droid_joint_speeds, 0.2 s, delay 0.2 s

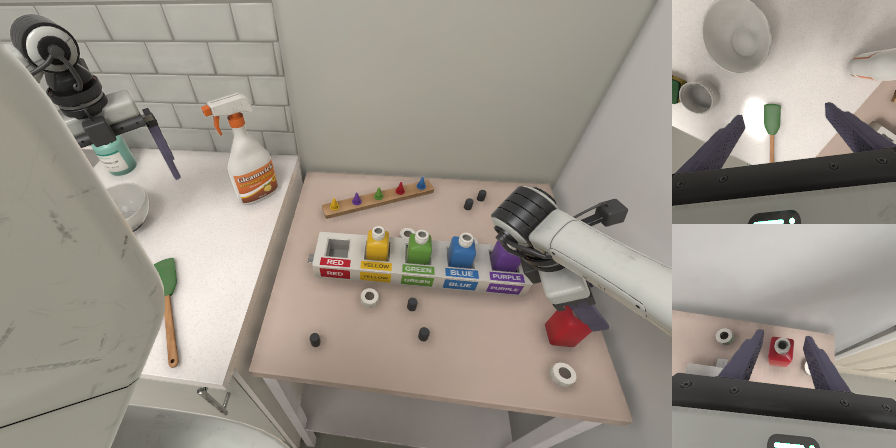R joints 121 67 -130 106 -114 100 -55, 426 -541 988, 0 -64 -77, -100 1 0, 64. L joints 110 38 -92 73 -78 104 -104, 537 262 1098, 0 0 -100, 64 -77 0, 128. Torso joints 369. Base. Camera 98 -192 1538, 64 12 -76, 12 -99 -6

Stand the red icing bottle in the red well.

[-0.32, 0.01, 0.07, -0.02, -0.13, -0.14, 0.13, 0.50, 0.00, 0.00, 0.00, 0.00, 0.00, 0.00, 0.00, 0.00, 0.001, 0.000, 0.000, 0.00]
